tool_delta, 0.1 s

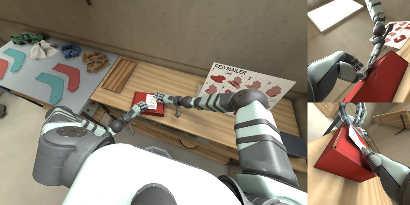R 71 703 360, -21 97 15, -81 -26 53, 26, tips 47 87 62, 23 121 80, 6 131 83, -16 117 87. L -52 641 298, 61 57 55, -42 82 -38, 14, tips 14 -25 104, 17 -52 105, 3 -53 105, -10 -53 102. Base. Head 18 62. Camera 1512, 0 89 46, 100 0 0

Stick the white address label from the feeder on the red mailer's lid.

R497493507506500502485t500499501i497494505m493489512r500499500 L499500500500500500499t499499501i500500500m500500500r500500500 B500500500 E501500
